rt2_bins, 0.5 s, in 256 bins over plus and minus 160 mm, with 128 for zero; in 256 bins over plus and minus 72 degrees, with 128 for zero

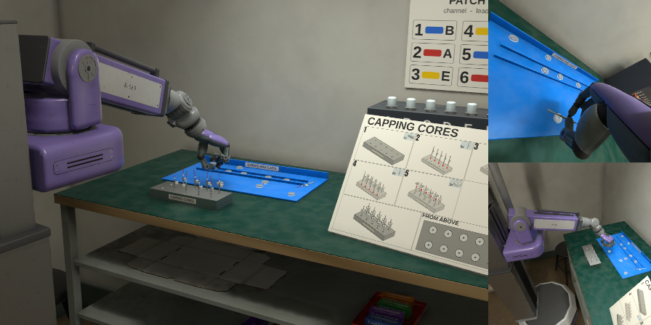R 604 19 850, -5 -12 -99, 91 -40 0, 0, tips 18 38 103, 19 58 104, 7 34 78, -8 30 71, -17 31 63. Base. Camera -752 -1071 1341, 78 57 -26, 59 -81 0

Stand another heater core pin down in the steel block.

0 49 157 150 68 155 113 253 128 128 129 128 128 128 128 127 126 128 129 127 128 128 126 128 128 128
